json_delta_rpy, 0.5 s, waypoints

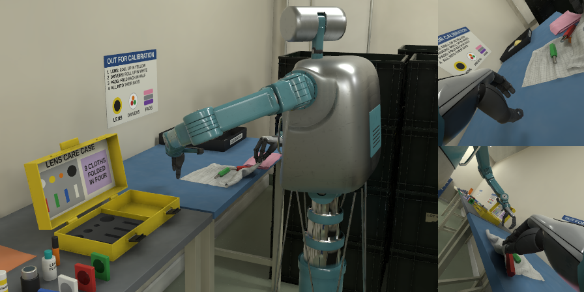R 312 -125 881, 23 62 -75, 44 62 65, 0, tips 15 42 126, 23 50 126, 4 46 125. L 511 174 887, 15 -21 -97, -57 78 -26, 40, tips 14 -20 124, 21 -74 125, 4 -75 125. Base. Camera -439 1684 1462, 44 -86 -26, -89 -46 1

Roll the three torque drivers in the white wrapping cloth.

{"right": {"position": {"x": -4.6, "y": -1.1, "z": -1.1}, "thumb": {"thumb_x": 3.8, "thumb_y": 32.8, "thumb_z": -15.3}, "index": {"index_x": -4.7, "index_y": -22.0, "index_z": -10.7}, "middle": {"middle_x": 0.8, "middle_y": -9.3, "middle_z": -5.5}}, "left": {"position": {"x": 0.5, "y": -0.2, "z": 0.1}, "grip": 0.42, "thumb": {"thumb_x": 0.1, "thumb_y": 0.3, "thumb_z": 0.0}, "index": {"index_x": 0.0, "index_y": -0.1, "index_z": 0.0}, "middle": {"middle_x": 0.0, "middle_y": -0.1, "middle_z": 0.0}}, "base": {"forward": -0.1, "left": -0.1, "turn_left": 0.0}}
